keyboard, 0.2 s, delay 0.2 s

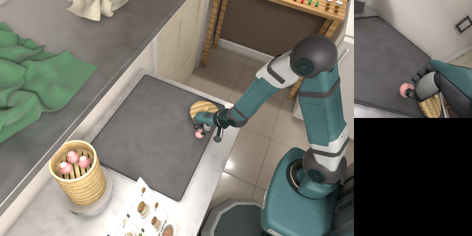R 159 947 624, -2 100 2, -74 -3 67, 3, tips 15 33 124, 16 58 126, 7 44 69. Base. Camera 1016, 5 81 59, 100 -7 0

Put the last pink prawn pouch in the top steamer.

> a20 r25 s36 q6 x3 middle 0 0 -2
